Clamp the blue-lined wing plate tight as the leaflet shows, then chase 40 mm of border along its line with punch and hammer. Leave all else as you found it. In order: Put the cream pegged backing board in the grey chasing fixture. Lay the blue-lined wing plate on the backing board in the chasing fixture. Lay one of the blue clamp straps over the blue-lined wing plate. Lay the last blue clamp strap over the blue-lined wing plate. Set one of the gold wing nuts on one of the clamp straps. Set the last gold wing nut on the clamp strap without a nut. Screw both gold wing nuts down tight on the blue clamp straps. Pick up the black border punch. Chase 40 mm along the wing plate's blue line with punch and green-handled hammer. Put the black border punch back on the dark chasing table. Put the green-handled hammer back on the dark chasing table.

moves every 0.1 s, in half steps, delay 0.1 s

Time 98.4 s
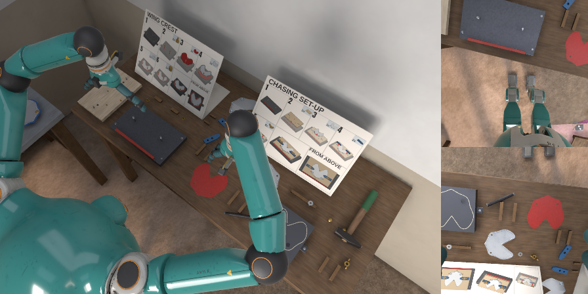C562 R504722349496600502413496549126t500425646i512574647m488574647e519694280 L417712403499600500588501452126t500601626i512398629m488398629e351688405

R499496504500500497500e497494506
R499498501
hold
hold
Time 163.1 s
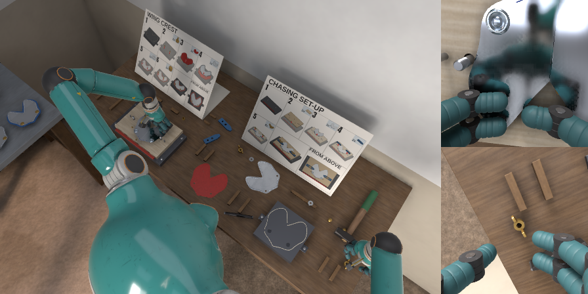C562 R601789296500600500450500586034t500474645i512525646m488525646e573716227 L431806434504600500419503559014t500516628i512485629m488485628e379699408

Li500491501m500491502
Li500494501
Li500495501m500499500
Li500497501m500501500
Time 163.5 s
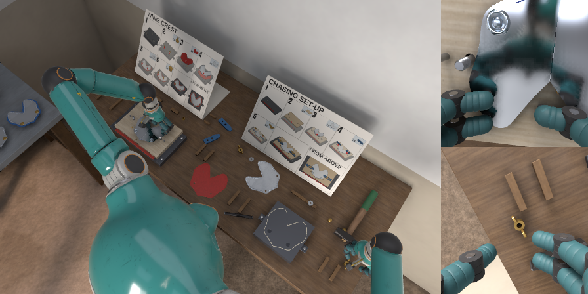C562 R601789296500600500450500586034t500474645i512525646m488525646e573716227 L431806434504600500419503559035t500526630i512474630m488473631e379698408

Lt500501500i500498501m500502500
L500500500i500499501
L500494500t500501500i500500501m500501500
L498484501
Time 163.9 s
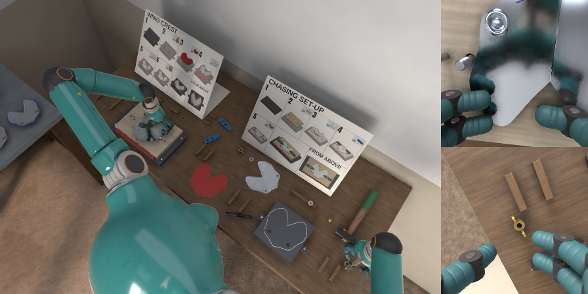C562 R601789296500600500450500586034t500474645i512525646m488525646e573716227 L431806434504600500419503559036t500526630i512472631m488474631e379698408

L498472501t500498499i500502499m500502499
L494466500t500495498i500504498m500504498
L473468501501502502500t500499500i500503499m500499500
L455468502501504504500t500501501m500499501
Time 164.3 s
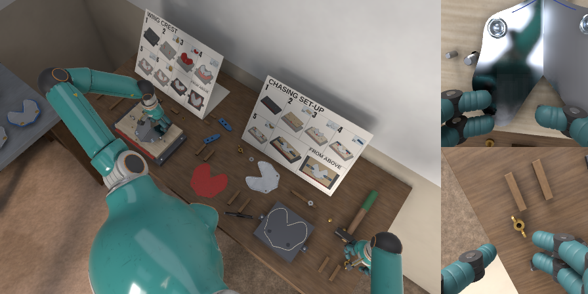C562 R601789296500600500450500586034t500474645i512525646m488525646e573716227 L431801434504600500419503558033t500525629i512473631m488476630e377696405

L447470503501506504500m500498501
L447470503499506504500
L447470503499504504500e476484459
L455474502501504502500
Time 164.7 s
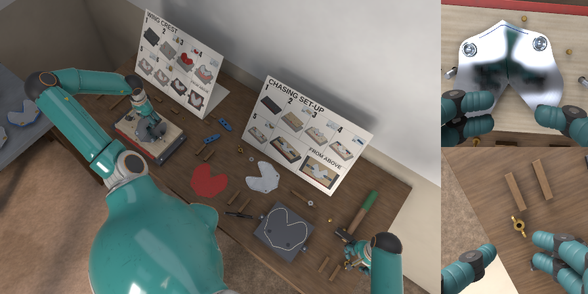C562 R601789296500600500450500586034t500474645i512525646m488525646e573716227 L420794434501600501421500562034t500526630i512475630m488475631e373690396

L475486501
hold
L500500500
hold
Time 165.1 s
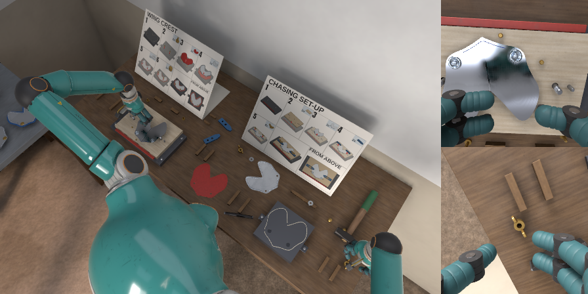C562 R601789296500600500450500586034t500474645i512525646m488525646e573716227 L414790435501600501422500563034t500526630i512475630m488475631e370689391

Lt500501500i500499501m500499500
Lt500507507i500492508m500492507
Lt500523516i500475516m500476516
Lt500539516i500463516m500463516
Lt500540509i500460509m500460509
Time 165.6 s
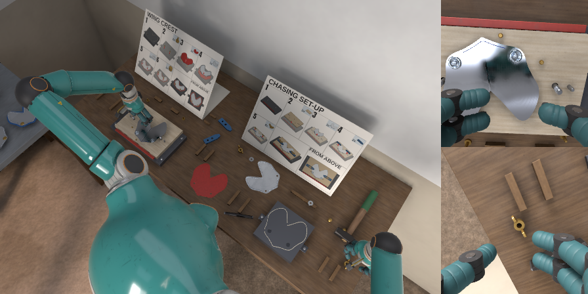C562 R601789296500600500450500586034t500474645i512525646m488525646e573716227 L414790435500600501422500563050t500533637i512466638m488467638e370689391

hold
Lt500514498i500488499
Li500496499m500496499
hold
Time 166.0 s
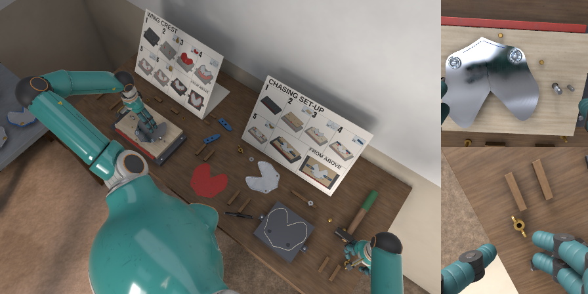C562 R601789296500600500450500586034t500474645i512525646m488525646e573716227 L414790435500600501422500563126t500575646i512427647m488427647e370689391

Lt500494500i500505500m500505500
Lt500488500i500512500m500512500
Lt500488500
Lt500490499i500509499m500510499
Lt500493499i500509499m500510499
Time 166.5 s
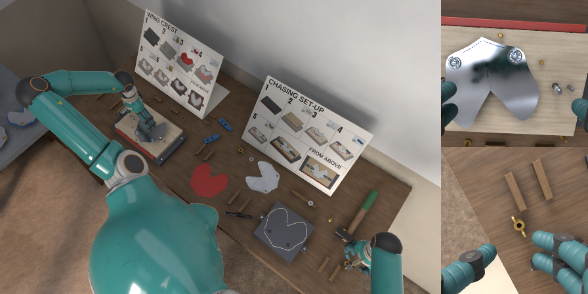C562 R601789296500600500450500586034t500474645i512525646m488525646e573716227 L414790435500600501422500563108t500563646i512438647m488438647e370689391

Lt500494500i500510500m500511500
Lt500495500i500511500m500512500
Lt500494500i500512500m500513500
Lt500493500i500511500m500512500
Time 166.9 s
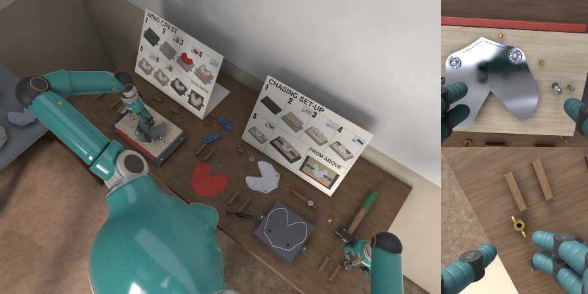C562 R601789296500600500450500586034t500474645i512525646m488525646e573716227 L414790435500600501422500563089t500556646i512449647m488450647e370689391

Lt500492500i500511500m500512500
Lt500492500i500512500m500512500
Lt500491500i500512500m500512500
Lt500491500i500511500m500505500
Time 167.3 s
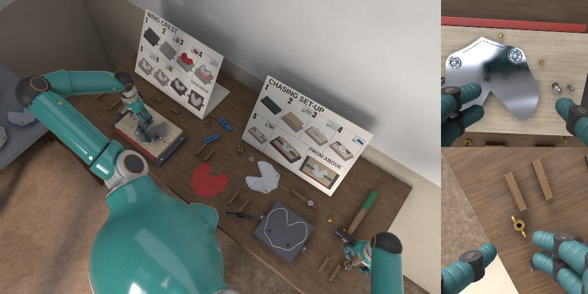C562 R601789296500600500450500586034t500474645i512525646m488525646e573716227 L414790435500600501422500563067t500547646i512463647m488464647e370689391

Lt500491500i500505500m500505500
Lt500488500i500505500m500503500
Lt500489500
Lt500498499i500505499m500504499
